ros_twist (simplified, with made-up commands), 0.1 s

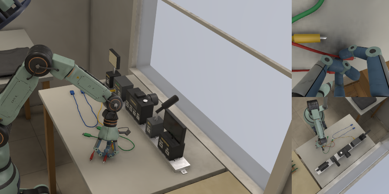R 408 -182 2, -17 -30 -94, -47 -81 34, 14, tips 0 28 100, 9 1 128, -8 0 128. Base. Camera 25 -1316 1071, 37 77 -53, 92 -38 10

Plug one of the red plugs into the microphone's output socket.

twist: {linear: {x: 0.009, y: -0.003, z: 0.080}, angular: {x: 0.00, y: 0.00, z: 0.00}}
gripper: {position: 0.000}
thumb: {thumb_x: 0.000, thumb_y: 0.000, thumb_z: 0.000}
index: {index_x: 0.000, index_y: 0.000, index_z: 0.000}
middle: {middle_x: 0.000, middle_y: 0.000, middle_z: 0.000}
cmd_vel: {linear: {x: 0.000, y: 0.000}, angular: {z: 0.00}}
